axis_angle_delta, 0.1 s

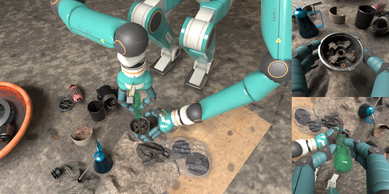R 520 76 322, 0 -2 -100, 49 -87 2, 13, tips 0 -14 144, 12 13 145, -12 18 147. L 463 34 81, 42 -77 -47, -88 -47 -1, 72, tips 0 46 145, 12 -43 146, -12 -43 146. Camera 828 325 846, -51 -36 -78, -54 84 -4

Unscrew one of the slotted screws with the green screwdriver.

right position: -1.7 -0.8 -1.1; rotation: 0.00 0.00 -1.00 0.5; gripper: 0.0; thumb: 0.0 2.7 -1.5; index: 0.0 -2.0 -1.0; middle: 0.0 -2.8 -1.3
left position: 2.4 2.9 0.0; rotation: 0.00 0.00 1.00 5.5; gripper: 5.8; thumb: 0.0 -3.4 -0.8; index: 0.0 2.9 -0.5; middle: 0.0 2.8 -0.5
